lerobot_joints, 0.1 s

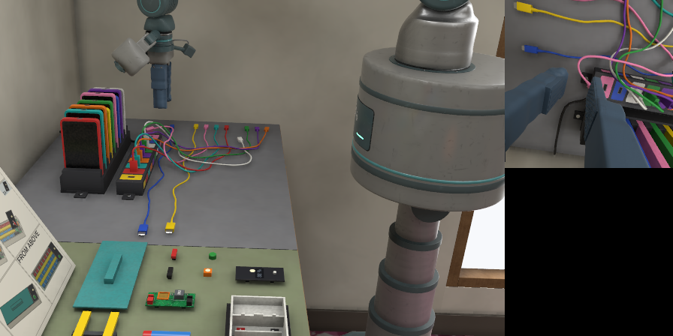R joints 19 58 85 0 37 -13, 622 -202 107, -1 0 -100, 10 99 0, 27. Torso joints 325. Base. Camera 444 1160 539, -4 -91 -40, -100 2 4
{"j1.pos": 18.8, "j2.pos": 58.0, "j3.pos": 85.0, "j4.pos": -0.3, "j5.pos": 37.1, "j6.pos": -12.6, "grip.pos": 30, "t1.pos": 325.0, "forward.pos": 0.0, "left.pos": 0.0, "turn_left.pos": 0.0}

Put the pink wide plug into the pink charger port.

{"j1.pos": 19.0, "j2.pos": 58.0, "j3.pos": 85.1, "j4.pos": -0.6, "j5.pos": 36.7, "j6.pos": 7.8, "grip.pos": 30, "t1.pos": 325.0, "forward.pos": 0.1, "left.pos": -0.1, "turn_left.pos": 0.0}
